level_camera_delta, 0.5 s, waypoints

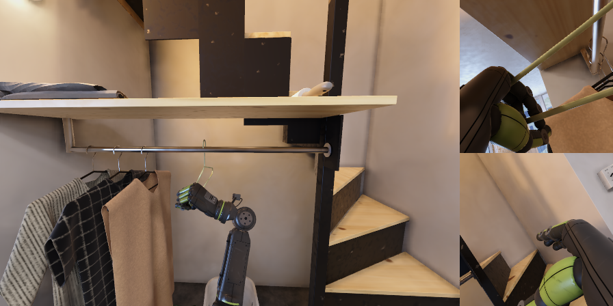R 435 73 15, -21 8 97, 88 -42 23, 96, tips 15 -12 123, 21 106 124, 4 106 125, -13 107 122, -28 104 102. L -173 214 495, -94 29 18, 31 94 13, 0, tips 15 -27 124, 20 -33 107, 5 -36 69, -7 -26 70, -18 -28 69. Camera 1467, 0 12 99, 100 0 0

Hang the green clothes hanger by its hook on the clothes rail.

R500500500 L500525492500500500500t500493498i500502498m500500499r500500501l502500500
